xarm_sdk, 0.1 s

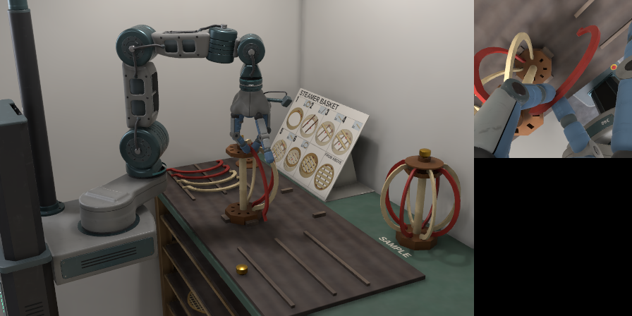R 442 -76 256, 0 2 -100, -100 8 0, 1, tips 0 -9 158, 109 0 150, 0 11 158, -97 0 156. Base. Camera -287 -1317 753, 45 82 -35, 87 -49 -2
arm.set_servo_cartesian([442.0, -76.0, 255.6, 180.0, 1.4, -94.5])
arm.set_gripper_position(5)
arm.move_thumb(0.0, -9.3, 157.6)
arm.move_index(108.8, 0.0, 150.4)
arm.move_middle(0.0, 10.7, 157.6)
arm.move_ring(-97.1, 0.0, 155.6)
base.move(0.0, 0.0, 0.0)

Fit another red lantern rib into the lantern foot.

arm.set_servo_cartesian([442.3, -76.8, 253.2, 180.0, 1.3, -94.5])
arm.set_gripper_position(0)
arm.move_thumb(0.0, -1.7, 153.8)
arm.move_index(108.3, 0.0, 150.6)
arm.move_middle(0.0, -1.1, 151.0)
arm.move_ring(-97.2, 0.0, 155.5)
